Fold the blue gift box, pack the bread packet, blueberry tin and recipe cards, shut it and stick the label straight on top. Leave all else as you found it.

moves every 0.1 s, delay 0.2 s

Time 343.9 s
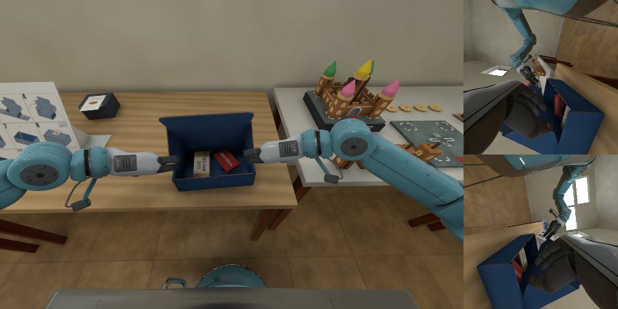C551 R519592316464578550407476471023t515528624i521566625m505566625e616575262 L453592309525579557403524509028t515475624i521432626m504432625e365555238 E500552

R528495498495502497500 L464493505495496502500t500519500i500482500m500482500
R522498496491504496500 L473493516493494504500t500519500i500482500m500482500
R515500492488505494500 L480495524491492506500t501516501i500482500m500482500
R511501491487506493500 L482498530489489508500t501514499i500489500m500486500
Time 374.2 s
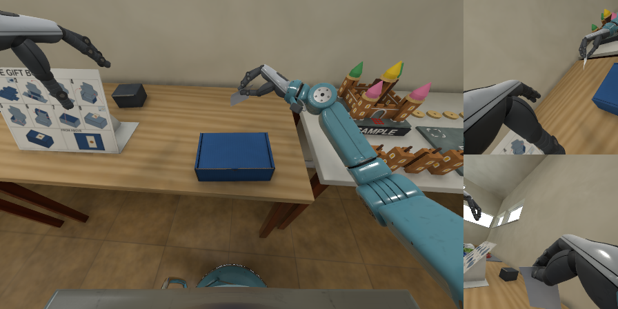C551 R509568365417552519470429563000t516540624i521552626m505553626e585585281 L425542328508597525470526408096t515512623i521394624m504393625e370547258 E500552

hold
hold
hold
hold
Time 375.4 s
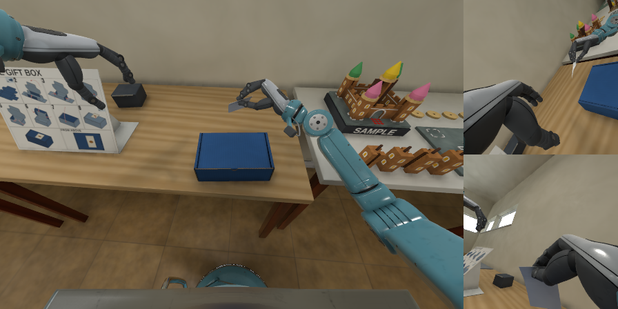C551 R507572351415540534488422561000t516540624i521552626m504552625e589599262 L437552333510598515445519419066t515492624i521411626m504411625e378554269 E500552

R493513458508510509500t501509497 L539534518496526505500t500490500i500512500m500512500
R494511465507509507500i499493498 L539533518497526505500t500491500i500512500m500512500
R495508474506507505500 L539533518497525505500t500492500i500512500m500512500
R497506483504504503500i499493497 L538533517498525506500t500498500i500503500m500501500
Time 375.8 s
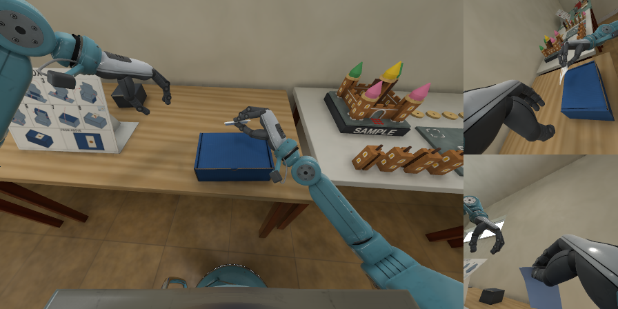C551 R504577333417523551508415551000t516540624i521551626m504552625e585609242 L454567340508600505418510444037t515478624i521425626m504426625e391560282 E500552

R498503492 L535530515499523506500t500501500i500502500m500501500
L530524513499519505500t500501500i500502500m501500500
R500500500500500500500 L521518509499514503500t500494499i500506499m500504500
L513512506500509502500t500498500i500503500m500502500
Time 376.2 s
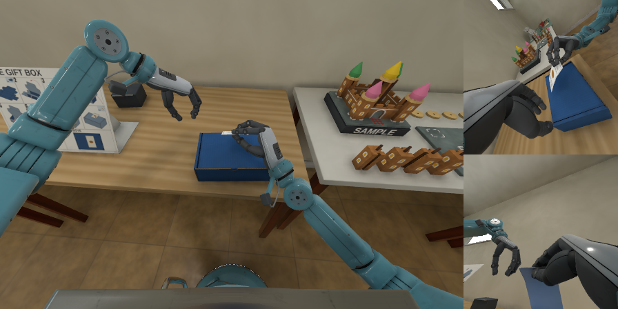C551 R503579327419517557514413547000t515540624i521551626m504552625e586609238 L467578346502600501404502471027t515474624i521432626m504431625e404561291 E500552

L506506503t500498500i500502500
Lt501493498i500505499m500503499
Lt500499500i500501500m500501500
Lt500501500i500498500m500501500
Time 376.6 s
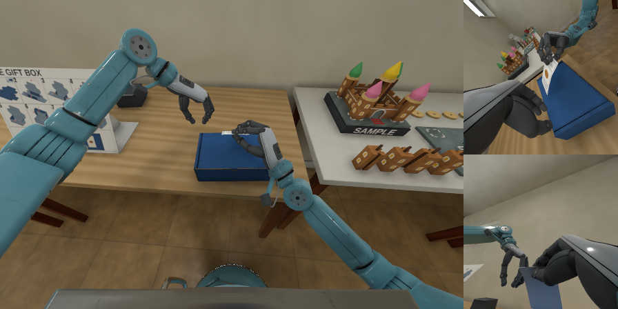C551 R503579327419517557514413547000t515540624i521551625m504552625e586609238 L473584348498600500401498486021t515471624i521436626m504434625e412561295 E500552

L500500500
R500502502499500500500
R499504506496499500500
R499508511493499501500
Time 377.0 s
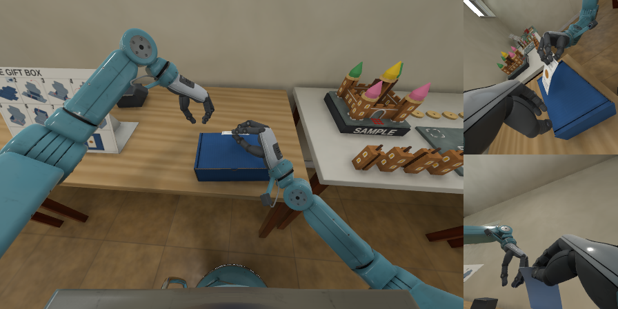C551 R503579327419517557514413547000t515540624i521551625m504552625e586609238 L473584349498600500401498485020t515470624i521436625m504435625e412561295 E500552

R500512516490499501500
R500514515491499501500
R500514509494499501500
R501513503497500500500 L501500500500501500500
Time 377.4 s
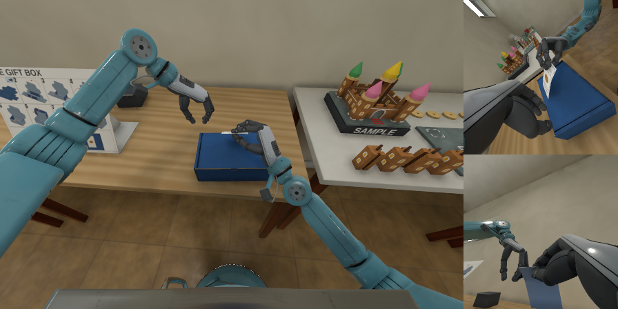C551 R503583332418522553514418556000t515540624i521551625m504552625e579611238 L473584349498600500401498485021t515471624i521435625m504435625e412561295 E500552

R501512497498500500500
R500511493499500499500
R500510492499500499500
R500510492499500499500 L502501499
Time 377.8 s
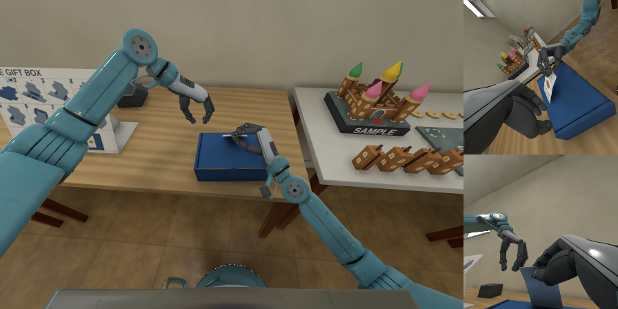C551 R503588333418524552514421560000t515540624i521551625m504552625e583610239 L474584348498600500401498486021t515471624i521435625m504435625e412561295 E500552

R500510492499500499500 L507503498
R500510493499500498500 L516506497
R500510494498500498500 L524509496
R500510495 L529511495
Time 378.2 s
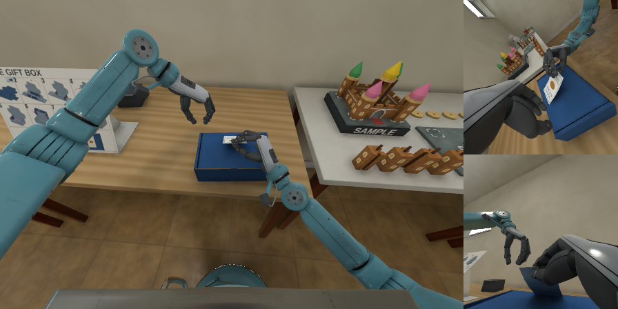C551 R503593329418527551513422561000t515540624i521551625m504552625e585610236 L476585348498600500401498486021t515471624i521435625m504435625e414562295 E500552

R500510495499500499500 L531511494
R500510496499500499500 L531511495
R500510496499500499500 L531511495
R500509497499500499500 L529512494
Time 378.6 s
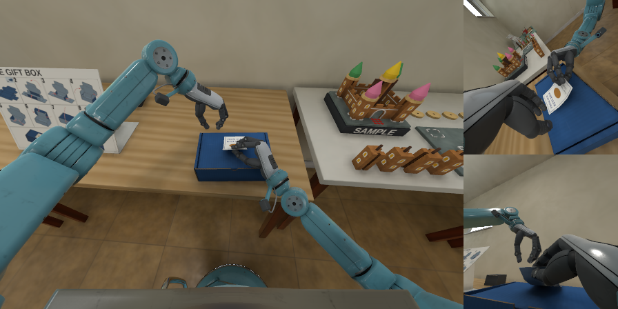C551 R503596327419529551512423562000t515540624i521551625m504552625e586610235 L486588346498600500401498486021t515471624i521435625m504435625e419564296 E500552

R500506499 L526513494
R500504499 L519515494
L511516494
L505517494
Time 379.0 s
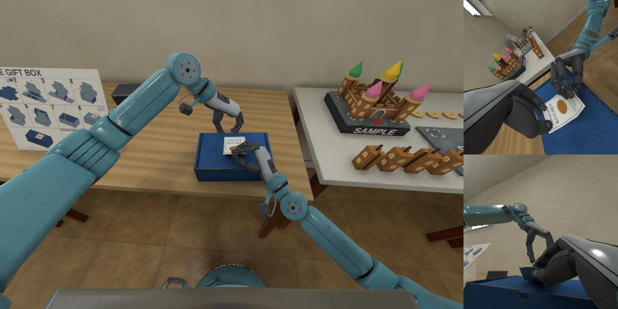C551 R503600326419530550511423563000t515540624i521551625m504552625e588609235 L499594343498600500401498486021t515471624i521435625m504435625e427567297 E500552

L501516496
L500514498
L500512499
L500509500
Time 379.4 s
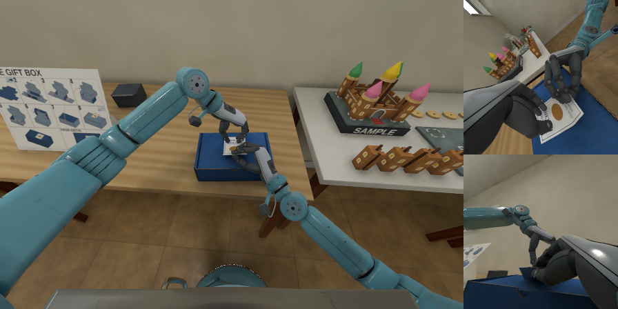C551 R503600326419530550511423563000t515540624i521551625m504552625e588609235 L501601341498600500401498486021t515471624i521435625m504435625e427571295 E500552

L499508500
hold
L498507500t500497500i500501500m500501500
Lt501492498i500504499m500503499
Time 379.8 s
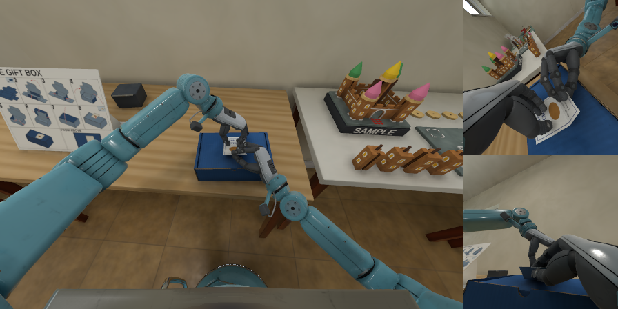C551 R503601326419531550511423563000t515540624i521551625m504552625e588609235 L501603341499600500401499486020t515471624i521437625m504435625e427572295 E500552

Ri499492497m500498500 Lt501487497i500507498m500504499
hold
L498506500t500495499i500504499
Lt499510503i500493503m500496502
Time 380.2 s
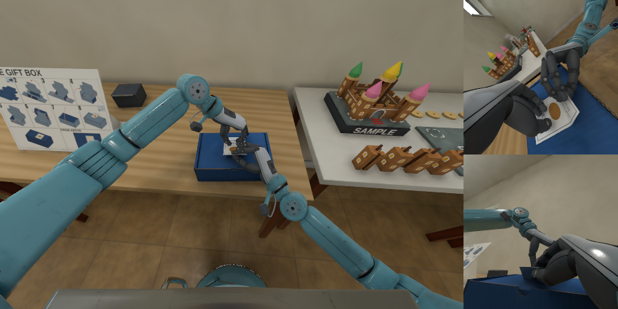C551 R503601326419531550511423563000t515540624i521551626m504552625e588609235 L501603341499600500401499486008t516463622i521441624m504438624e427572294 E500552

L498508500i500490503
L497510500t499511503i501489503m500494503
R500499500 L498511500t499510502i501488503
Lt499512502i501488503m500494503
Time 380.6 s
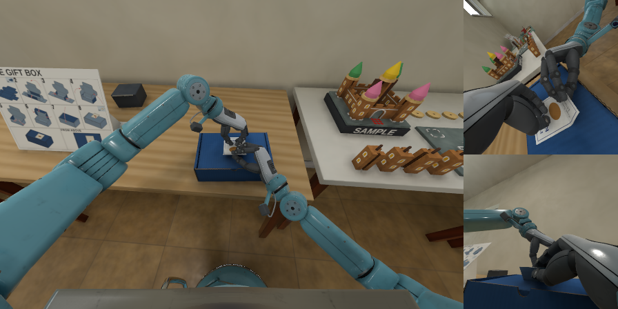C551 R503601326419531550511423563000t514540624i521551626m504551625e588609235 L502603341499600500401499486008t516463623i521442624m504439624e427572295 E500552

Lt499512502i501487503m500494503
Lt499512502m500493503
Lt499511502i500486503
Rt501505499i500496499m500500499 L499512500t499510502m499492503
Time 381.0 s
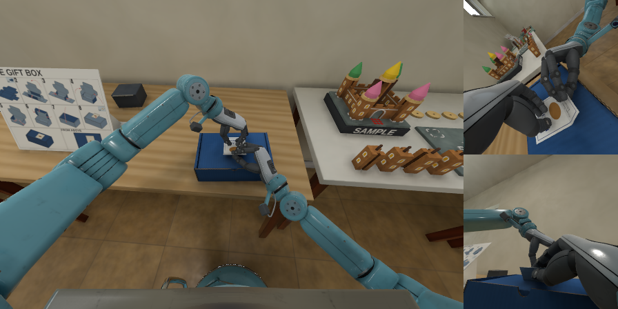C551 R503601326419531551511423563000t514540624i521551626m504551625e588609235 L501603342499600501401500486014t516467623i521440624m504438624e427572295 E500552

R500498501t499500500i500499500m500499500 L499513500i500486502
R500497502t500499500i500501500m500501500 Lt499508502
R500497502t501499500i500502500m500502501
R501498503t501499499i500504500m500504500 L498514500i500489502m500493503
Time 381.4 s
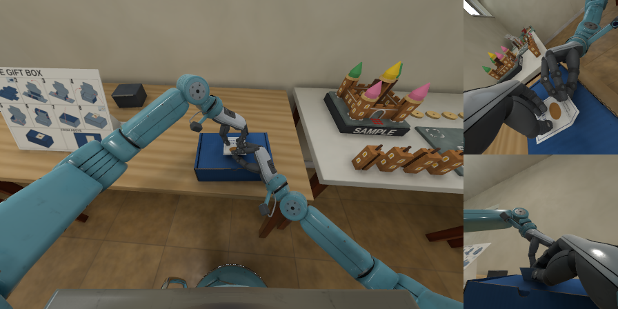C551 R503600327419530550511423563000t513538625i521551626m504551625e588609235 L501603342500600501401500486021t515472624i521436625m504436625e427572295 E500552

R501498503t502499499i500509501m500504500
R501497503t502493499i500515500m500510500 L498514500i500493502
R501497503t503486499i500518500m500514500 Lt498506501i501494502
R501497503t504485499i500515499m500513500
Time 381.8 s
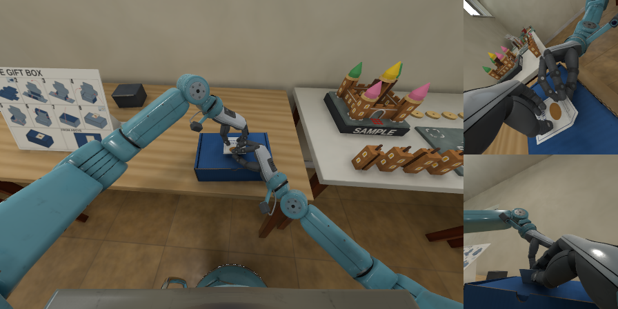C551 R503599327419530550511423563003t513535624i520551626m504554625e587609235 L502603342500600501401500486023t515472625i521432626m504435625e427572295 E500552

R501498503t504488499i501509499 L498514500i501495501m500495502
R500498502t504493499 Lt498504500i500495501
R500498501t504497500 Lt498503500i500496501
R500499497t504500500
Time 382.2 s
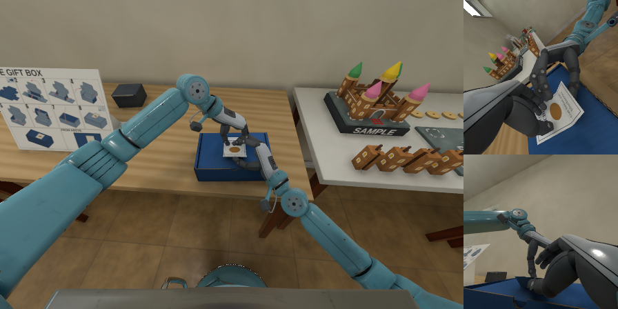C551 R503598328419530551511423563036t514518623i521569626m504569625e585610235 L502603342500600501401500486025t515474625i521433626m504435626e427572295 E500552

R501500491t505502501 Lt499501500i500497501m500496502
R501499486t506504501 Lt499500500
R501498480t507504501 Li500498501
R500498477499499500500t509504500 Lt498499499i500498500m500496501
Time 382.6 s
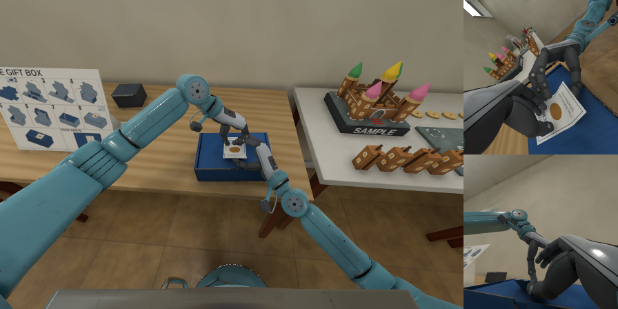C551 R504598326420530551511423563038t511517624i521570625m504570625e585610232 L502603341500600500401500486026t515474625i521433626m504435626e427572295 E500552

R500498478t512504500 Lt498498500i499499500
R500499484t513504500 L496513502t498497500
R500499490t514504500
Rt500503500 Lt497498500i499500500m499498502
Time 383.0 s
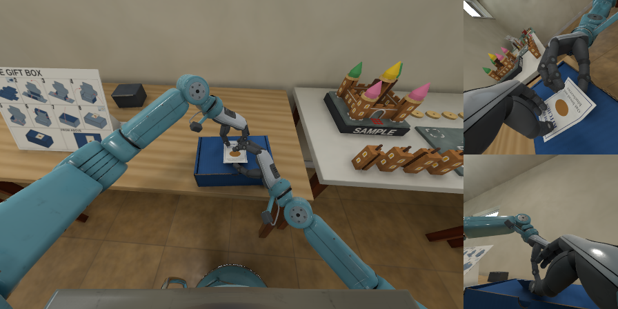C551 R504597320420531551510423563034t510520624i521570625m504570625e584611226 L502603341501600500401501487024t516473624i522434626m505435625e427572295 E500552

Rt495502500
Rt493501500 L497514502t497498499
Rt496500500 L497514502i500501500m500499501
Lt497497499
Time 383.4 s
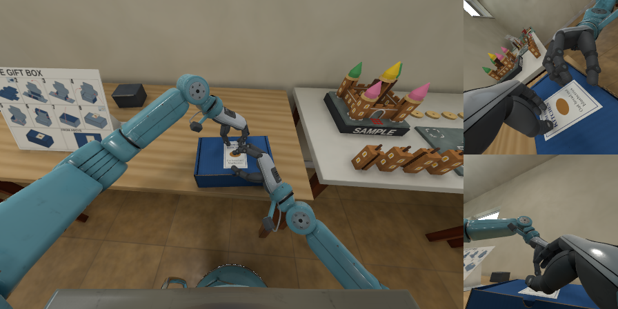C551 R503597317419531550510423563030t518524624i521570625m504570625e584611223 L502603341500600500401500487024t516472625i521434626m504434626e427572295 E500552

R500502503 Li500501499
R499502504 Li500501500
Lm500499502
Li500502500
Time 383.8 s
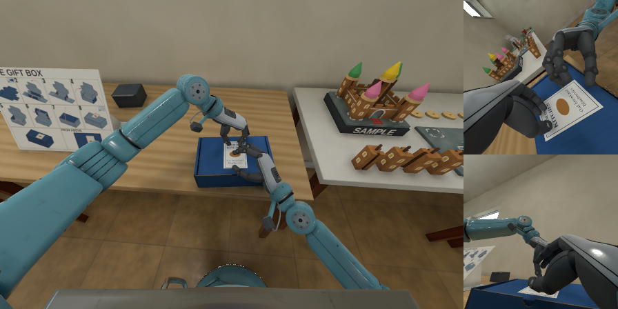C551 R503597318419531550510423563030t515524624i521570625m504570625e584611224 L502603341500600501401500487022t514471624i521435625m504434625e427572295 E500552

Lt499498500
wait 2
R505499500 L496511501m499500501
R512497498 L497508501
R522494495 L498502501
R531491492 L499495500t500499499i500499500m499499501
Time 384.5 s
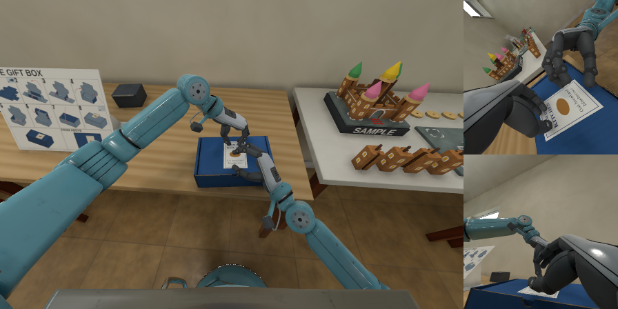C551 R505596317419531550510423563030t515524624i521570625m504570625e586610223 L502603341500600501401500487020t514470624i521436625m504435625e427572295 E500552

R536489490 L499490494499499501500t501507500i500493500m499493501
R538487489 L500487485t501508500m500493500
R531489490e542469499 L498489477500499500500i500494500m501495499
R522492493e531475501 L497493472500498500500t501504500
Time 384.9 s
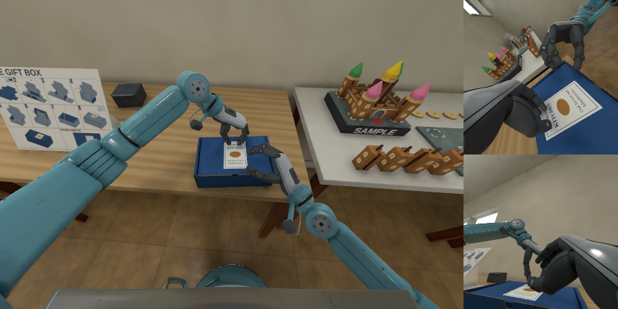C551 R518592313419531550510423563030t515524624i521570625m504570625e603601220 L502600339498600500401498486025t514472624i521433625m503431626e425571295 E500552

R512496497e517485501 L497498470
Re506494500 L498502470
R501500500 L500505474
L500508480
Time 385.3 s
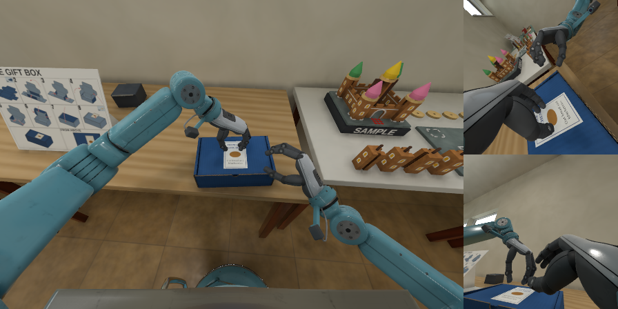C551 R526589311419531550510423563030t515524624i521570625m504570625e612593220 L501597328499600500401499484034t515477624i521429625m504428625e419574291 E500552

L501510487
L500511494
L500510498
L500508499
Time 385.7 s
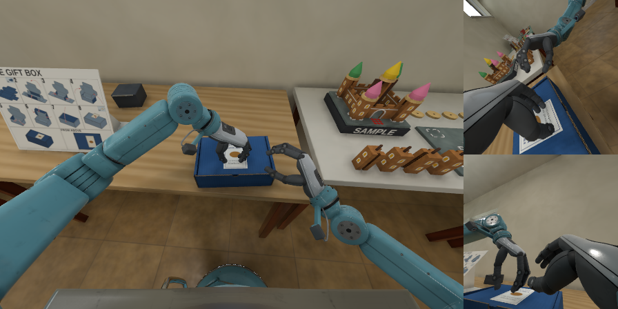C551 R526590311419531550510423563030t515524624i521570625m504570625e612593220 L501601320498600500401498484034t515478624i521429625m504428625e417578289 E500552

hold
L500502500
hold
hold
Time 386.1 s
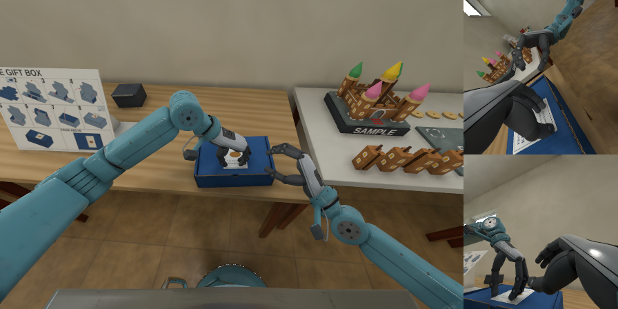C551 R526590311419531550510423563030t515524624i521570625m504570625e612593220 L501603320499600500401499484034t515478624i521429625m504429625e417579288 E500552

hold
hold
R500499499
R500499498
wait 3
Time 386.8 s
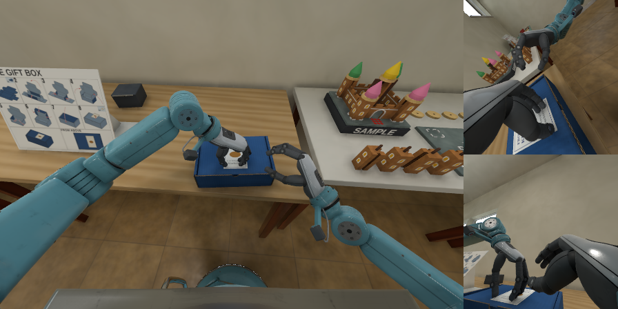C551 R526589310419531550510423563030t515524624i521570625m504570625e612593220 L501603320499600500401499484034t515478624i521429625m504429625e417579288 E500552

L500501502
L500502505
L499502510m500500501
L499502514
L499502516
L499502517
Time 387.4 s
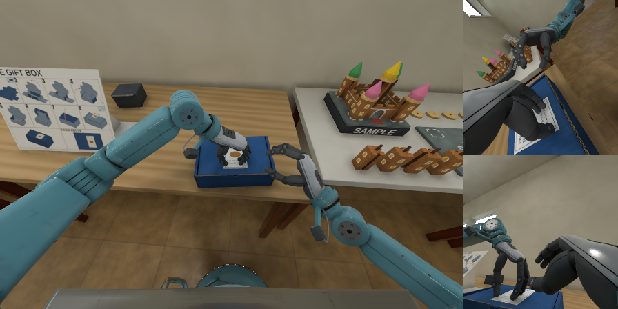C551 R526589310419531550510423563030t515524624i521570625m504570625e612593220 L501603322499600500401499484034t515478624i521429625m504430625e418578289 E500552

L499503518m499498501
L499503518m499497501
L499503518
L499503518m500496501
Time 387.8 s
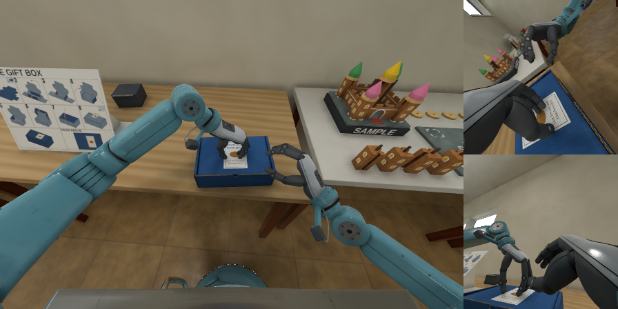C551 R526589310419531550510423563030t515524624i521570625m504570625e612593220 L501603329499600500401499484033t515478624i521429625m504431625e421576291 E500552

L499503518
L499503517i500499500m500496501
L499503517i500498501m500496502
L499503517
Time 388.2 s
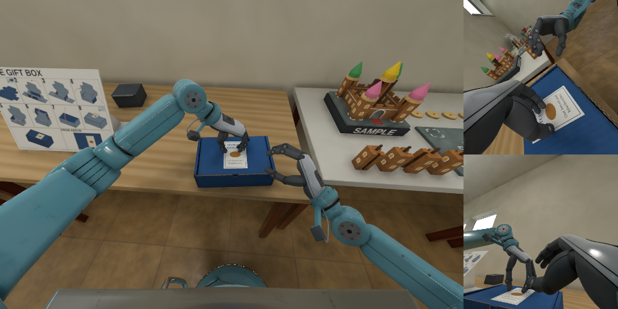C551 R526589310419531550510423563030t515524624i521570625m504570625e612593220 L500603336499600500401499484034t515478624i521429625m504430625e423574293 E500552

L499503515
L499503512500499501500i499499500
hold
L499504503m499497501
